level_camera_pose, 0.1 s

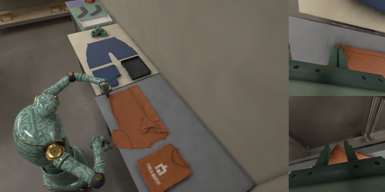R -233 1407 589, 35 91 24, -47 -5 88, 39. L -310 1379 1089, 5 100 4, 88 -6 47, 3. Base. Camera 2193, 3 78 63, 100 -4 0
R442852397535591524453495588039 L423845522505600504588494547003 B500500500

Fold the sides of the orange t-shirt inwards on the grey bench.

L423846522505600503588494547003
